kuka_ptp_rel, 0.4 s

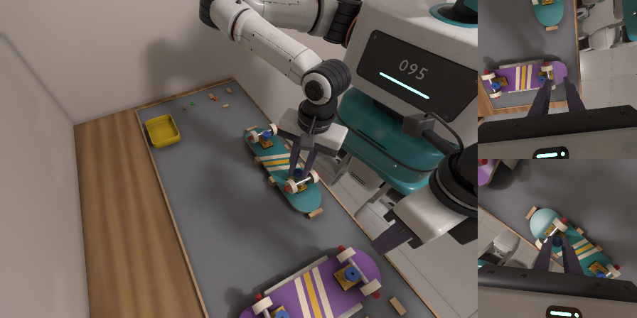R joints 103 25 -98 125 -81 81 -106, 310 -58 92, 0 0 -100, 41 -91 0, 22. L joints 101 47 -79 124 107 -102 -19, 345 173 183, 0 0 -100, -99 14 0, 30. Torso joints 305. Base. Camera 621 144 588, -33 -51 -79, -82 57 -2

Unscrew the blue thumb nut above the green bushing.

R: PTP_REL {A1 0.00, A2 0.00, A3 0.01, A4 0.00, A5 0.01, A6 0.01, A7 -0.15}
R: GRIP(37.3)
